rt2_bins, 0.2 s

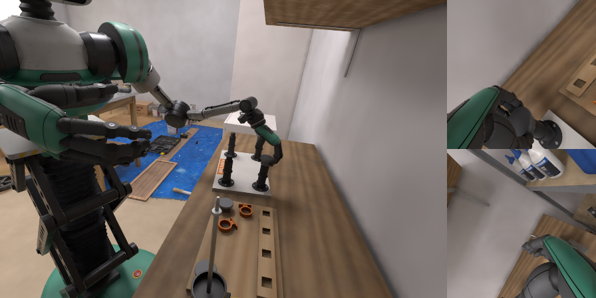R 458 -52 410, 17 99 -3, 91 -17 -39, 96, tips 15 -12 123, 21 106 124, 4 106 125, -13 107 122, -28 104 102. L 481 476 141, 0 1 -100, -98 -19 0, 32, tips 15 -24 124, 21 -72 125, 4 -71 125, -13 -67 122, -28 -69 110. Base. Camera 748 -215 503, -51 75 -42, 80 59 9

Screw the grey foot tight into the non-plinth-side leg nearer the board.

0 128 128 128 128 128 128 0 128 128 128 128 128 128 128 128 128 128 128 128 128 128 128 128 128 128 127 127 45 208 128 128 128 128 128 128 128 128 128 128 128 128 128 128 128 128 128 128
